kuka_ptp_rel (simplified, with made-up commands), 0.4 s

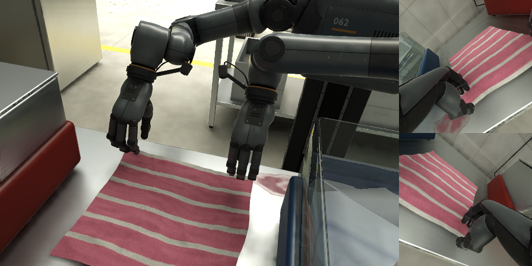R joints -7 67 12 119 58 -75 25, 503 -446 922, -8 -1 -100, 99 -6 -8, 35, tips 17 21 124, 26 72 125, 6 73 125, -15 74 121. L joints 98 9 -78 70 -116 83 -93, 495 -213 928, -7 -1 -100, -100 -6 7, 31, tips 17 -24 123, 26 -70 125, 6 -72 124, -15 -74 121. Torso joints 598. Camera 1038 -146 1386, -78 -23 -58, -32 94 6

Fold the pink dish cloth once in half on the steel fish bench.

R: PTP_REL {A1 -0.57, A2 -0.39, A3 -0.22, A4 0.06, A5 -0.56, A6 0.56, A7 -0.09}
R: GRIP(35.9)
L: PTP_REL {A1 -0.27, A2 -0.20, A3 -0.33, A4 0.11, A5 -0.25, A6 -0.22, A7 0.40}
L: GRIP(35.4)
